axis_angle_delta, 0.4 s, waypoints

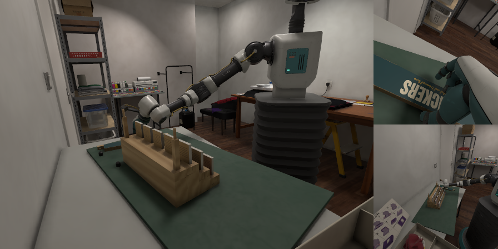R 267 -757 46, 9 -20 -98, -77 -64 6, 45, tips 15 6 124, 15 88 126, 7 43 74, -10 40 66, -21 39 60. Base. Camera 1102 -246 387, -92 -26 -29, -26 96 -4

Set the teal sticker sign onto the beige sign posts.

position: 0.0 0.0 -1.7; rotation: 0.29 0.86 0.41 0.4; gripper: 4.6; thumb: 0.0 0.0 0.0; index: 0.0 0.1 0.0; middle: 0.0 0.1 0.0; little: -0.1 0.0 0.0
base: 0.0 0.0 0.0
